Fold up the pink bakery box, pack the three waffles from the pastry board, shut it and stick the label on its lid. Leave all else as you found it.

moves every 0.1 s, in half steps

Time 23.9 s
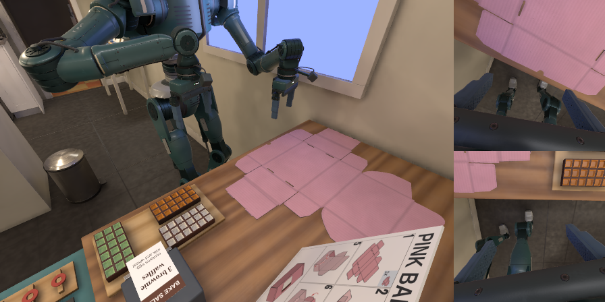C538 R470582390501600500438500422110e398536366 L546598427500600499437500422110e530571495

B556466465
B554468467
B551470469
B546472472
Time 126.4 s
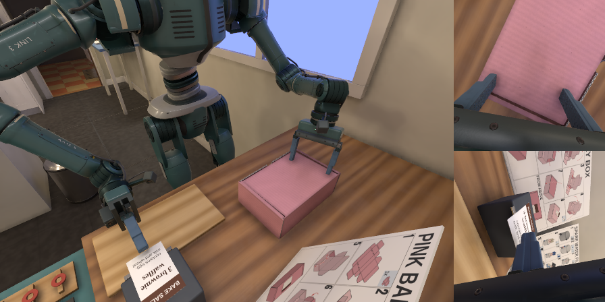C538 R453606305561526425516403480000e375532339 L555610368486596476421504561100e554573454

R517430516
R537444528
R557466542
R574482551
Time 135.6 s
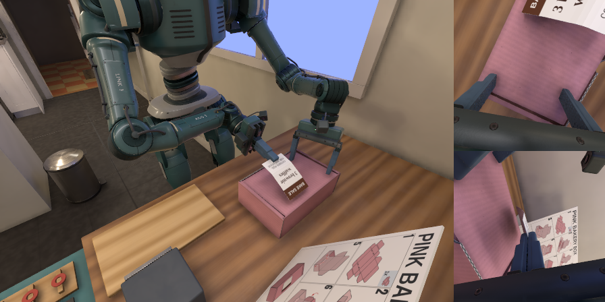C538 R527594357560525424516403480000e442571350 L555610368486596476421504561100e554573454

R551506530
R517502509
hold
R500502498
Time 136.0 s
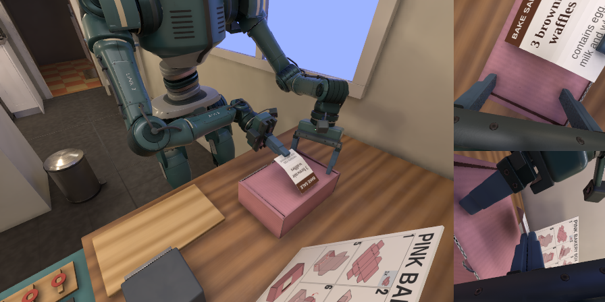C538 R536594363560525424516403480000e448572354 L555610368486596476421504561100e554573454

R504504499
R509516496
R513530494
R508534500
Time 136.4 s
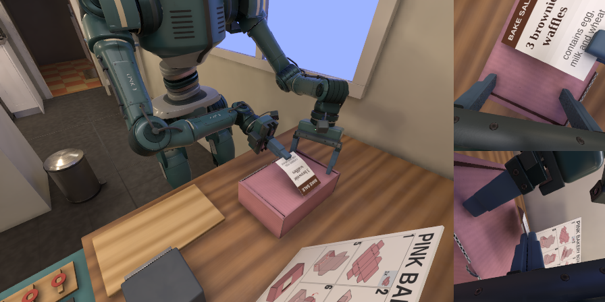C538 R537598362560525424516403480000e448573355 L555610368486596476421504561100e554573454

R499530504
R495526507
R492526509
R494524509
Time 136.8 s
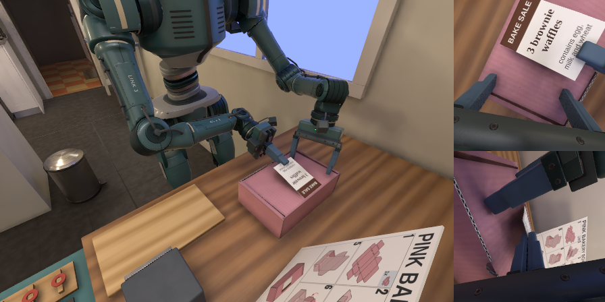C538 R536603364560525424516403480000e447575357 L555610368486596476421504561100e554573454

R497520506500500500512
hold
R500504500
hold
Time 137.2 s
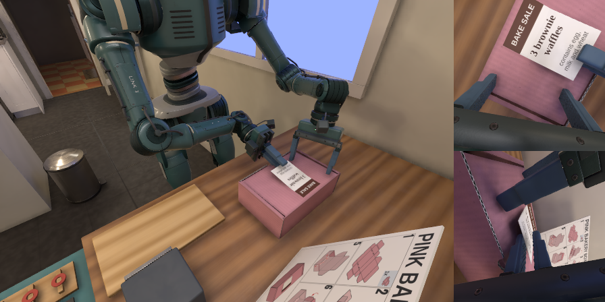C538 R536606365560525424515403480012e447576359 L555610368486596476421504561100e554573454

R500502502
R491498513
R480494527502500502500
R473488533509500508500e494502501
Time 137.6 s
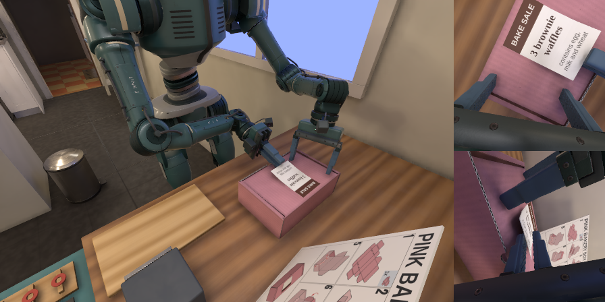C538 R534605368560526424516403480012e446577359 L555610368486596476421504561100e554573454

R481484525518502514500
R503486496530502524500
R522494470541502532500
R533496458544502535500
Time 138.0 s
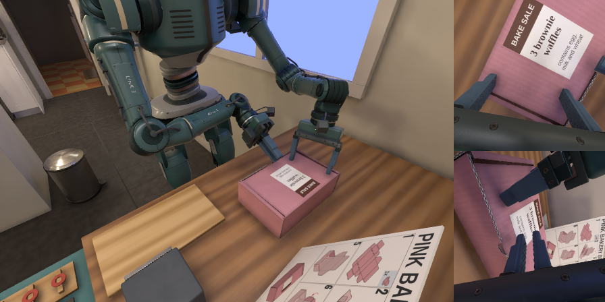C538 R533602368553551432531414460012e446575357 L555610368486596476421504561100e554573454

R536498454542500533500
R548500442527500520500e527470477
R557508430509500506500e527472479
R557514428502500500500
